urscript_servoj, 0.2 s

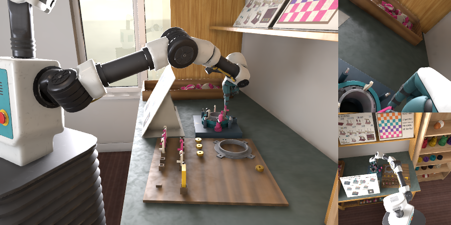R joints -49 137 56 20 41 103, 651 -457 134, 5 1 -100, 92 38 5, 0, tips 15 38 124, 16 53 126, 6 45 63, -10 43 56, -22 42 51. Torso joints 237. Base. Camera -401 -764 477, 81 47 -34, 50 -87 -2
servoj([-0.8577, 2.3910, 0.9837, 0.3423, 0.7235, 1.7955])
rq_move(255)
set_thumb([0.015, 0.038, 0.124])
set_index([0.016, 0.053, 0.126])
set_middle([0.006, 0.045, 0.063])
set_ring([-0.010, 0.043, 0.056])
set_little([-0.022, 0.042, 0.051])
set_torso([0.237])
set_base([0.000, 0.000, 0.0000])

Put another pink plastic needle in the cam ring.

servoj([-0.8645, 2.3900, 0.9965, 0.3557, 0.7090, 1.7802])
set_thumb([0.017, 0.050, 0.120])
set_index([0.018, 0.042, 0.121])
set_ring([-0.011, 0.043, 0.056])
set_base([0.000, 0.000, 0.0001])
